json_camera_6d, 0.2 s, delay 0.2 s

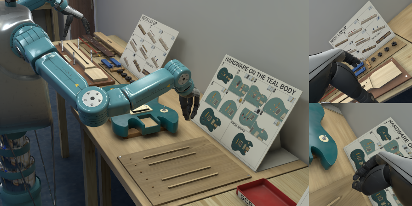R 121 44 1442, 0 90 43, 59 -35 73, 2, tips 16 36 124, 24 53 125, 6 54 125. L -372 -333 1966, -1 91 41, -85 21 -49, 96, tips 15 12 123, 21 -106 124, 4 -106 125. Base. Camera 1612, 1 -91 -41
{"right": {"position": [0.121, 0.044, 1.442], "rotation": [-0.808, -0.251, 0.534, 0.590, -0.351, 0.727], "gripper": 0.002, "thumb": [0.016, 0.036, 0.124], "index": [0.024, 0.053, 0.125], "middle": [0.006, 0.054, 0.125]}, "left": {"position": [-0.372, -0.333, 1.966], "rotation": [0.530, 0.357, -0.769, -0.848, 0.210, -0.487], "gripper": 0.096, "thumb": [0.015, 0.012, 0.123], "index": [0.021, -0.106, 0.124], "middle": [0.004, -0.106, 0.125]}, "base": [0.000, 0.000, 0.000]}

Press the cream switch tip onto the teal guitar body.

{"right": {"position": [0.076, 0.006, 1.524], "rotation": [-0.847, -0.233, 0.477, 0.531, -0.383, 0.756], "gripper": 0.000, "thumb": [0.017, 0.045, 0.121], "index": [0.022, 0.048, 0.123], "middle": [0.006, 0.050, 0.122]}, "left": {"position": [-0.372, -0.333, 1.966], "rotation": [0.530, 0.357, -0.769, -0.848, 0.211, -0.486], "gripper": 0.096, "thumb": [0.015, 0.012, 0.123], "index": [0.021, -0.106, 0.124], "middle": [0.004, -0.106, 0.125]}, "base": [0.000, 0.000, 0.000]}
